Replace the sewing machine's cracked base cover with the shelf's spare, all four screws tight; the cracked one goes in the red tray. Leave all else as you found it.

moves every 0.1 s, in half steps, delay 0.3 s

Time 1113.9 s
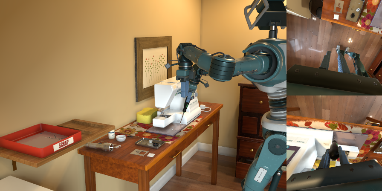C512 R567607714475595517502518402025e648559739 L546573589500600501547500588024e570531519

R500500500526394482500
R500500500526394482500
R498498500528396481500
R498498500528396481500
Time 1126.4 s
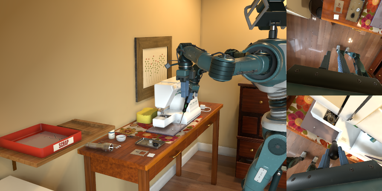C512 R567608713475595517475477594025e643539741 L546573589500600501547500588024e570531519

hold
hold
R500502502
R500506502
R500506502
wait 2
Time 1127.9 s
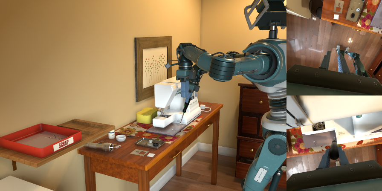C512 R567608713474595517560502580025e645545741 L546573589500600501547500588024e570531519

R502504500472604519500
R502504500472602519500
R502504500471602517500
R502504500471604517500
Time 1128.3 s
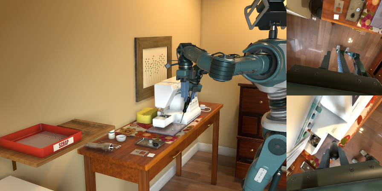C512 R567608714474595518596524513025e646549741 L546573589500600501547500588024e570531519

R502506498472604519500
R502506498472602519500
R500506498471602517500
R500506496471604517500
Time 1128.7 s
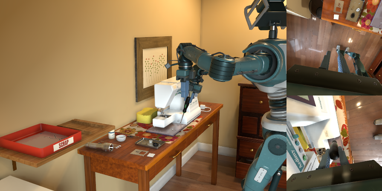C512 R567608714474595517572531438025e647555740 L546573589500600501547500588024e570531519

R500506496471604517500
R502506498472602519500
R500506498472602519500
R500504498471604517500
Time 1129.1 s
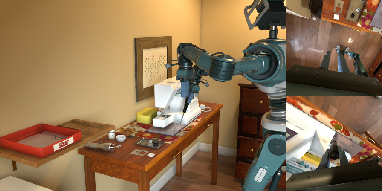C512 R567608713474595518502519402025e648561738 L546573589500600501547500588024e570531519

R498504496471604517500
R500506498471602517500
R500506498472602519500
R500504498471602517500e500528482
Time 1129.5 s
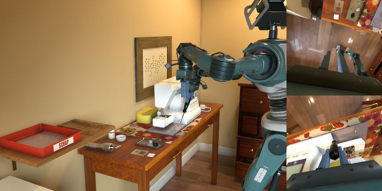C512 R567608713474595518431495428025e648567735 L546573589500600501547500588024e570531519

R498504498471602517500
R498504498471604517500
R500504498471604517500
R500504500473596516500
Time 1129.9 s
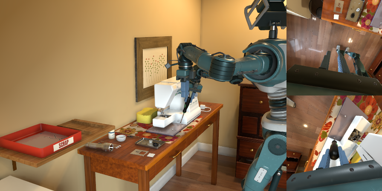C512 R567608713474595518403474498025e649574731 L546573589500600501547500588024e570531519

R500500500483560510500
R500498500494514501500
R500496498509460491500
R502498498521418484500
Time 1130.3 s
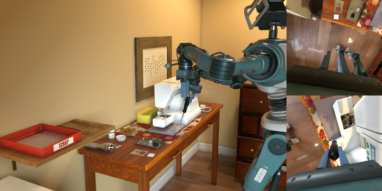C512 R567608713474595518427468560025e648580726 L546573589500600501547500588024e570531519

R502498500524400482500
R502500500526398482500
R502500500526398482500
R502500500526396482500
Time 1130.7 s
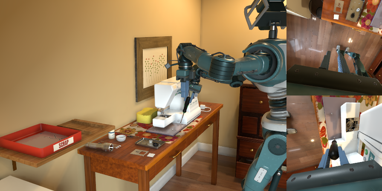C512 R567608713474595517405472514025e648575730 L546573589500600501547500588024e570531519

R502498500526396482500
R502498500526398482500
R500500500526398482500
R500500502526398482500
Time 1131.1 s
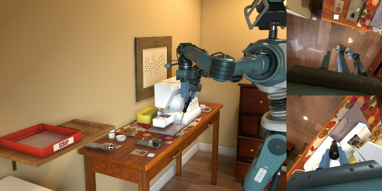C512 R567608713474595517416487447025e648569734 L546573589500600501547500588024e570531519

R500500502526398482500
R500500502526396482500
R500498502526396482500
R500498502526398482500
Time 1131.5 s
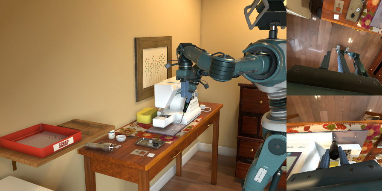C512 R567608713474595517487514402025e648561738 L546573589500600501547500588024e570531519

R498498500526398482500
R498498500526396482500
R498500502526396482500
R500500500526398482500
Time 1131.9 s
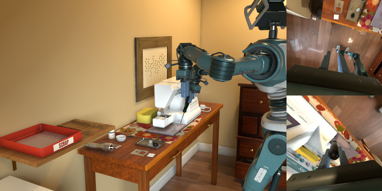C512 R567608713474595517553529420025e647556740 L546573589500600501547500588024e570531519

R500500500526398482500
R498498500526396482500
R498498500526396482500
R498498500526398482500
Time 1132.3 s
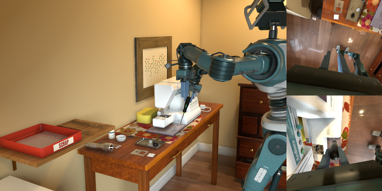C512 R567608714474595517595528487025e646551741 L546573589500600501547500588024e570531519

R498498498526398482500
R500500498528398481500
R500500498528396481500
R500498498526396482500
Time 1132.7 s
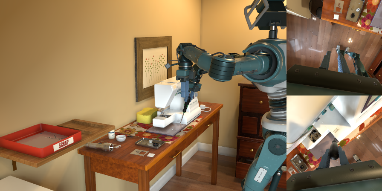C512 R567607714475595517571507570025e645545741 L546573589500600501547500588024e570531519

R500498498526398482500
R498500500524404482500
R498504500517440488500
R498506500
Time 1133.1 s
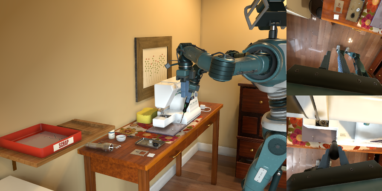C512 R567607713474595517502483599025e644540742 L546573589500600501547500588024e570531519

R500506500500496500500
R500504502
hold
hold
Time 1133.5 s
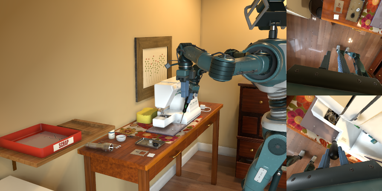C512 R566608713475595517475476594025e643539741 L546573589500600501547500588024e570531519

R500504500489544509500
R502504500477588516500
R502504502472604519500
R500504502472604519500
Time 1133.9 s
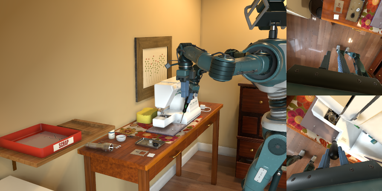C512 R567608713475595517486479597025e643540741 L546573589500600501547500588024e570531519

R500504502472604519500
R502504502472604519500
R502504502472604519500
R502504502472604519500
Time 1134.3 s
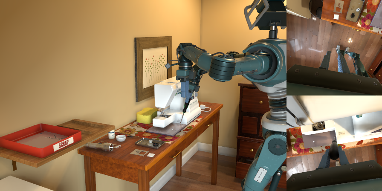C512 R567608713474595518560501580025e644545741 L546573589500600501547500588024e570531519

R502506500472606519500e506516499
R502506500472606519500
R502506500472604519500
R502506500472604519500
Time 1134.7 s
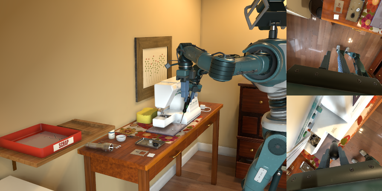C512 R567608714474595518596524513025e646549741 L546573589500600501547500588024e570531519

R502506500472604519500
R502506500472604519500
R502506498472604519500
R500506498472606519500
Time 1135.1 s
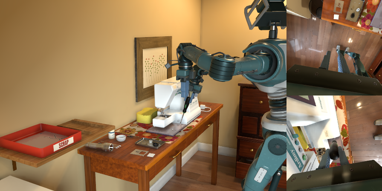C512 R567608714474595518572531438025e647554740 L546573589500600501547500588024e570531519

R500504498472606519500
R500504498472604519500
R500504498472604519500
R500504498472604519500
